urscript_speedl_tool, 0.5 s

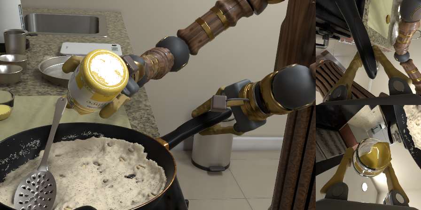R -87 219 628, -24 -17 -96, 68 67 -29, 73. L 112 328 781, -59 57 57, -42 -82 38, 18. Camera 415, 2 36 93, 100 -7 0

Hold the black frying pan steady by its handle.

speedl(in_tool([0.020, 0.031, -0.013, -0.30, 0.22, -0.58]), a=5) # right
rq_move(93) # right
speedl(in_tool([0.000, 0.000, 0.000, 0.00, 0.00, 0.00]), a=5) # left
rq_move(255) # left
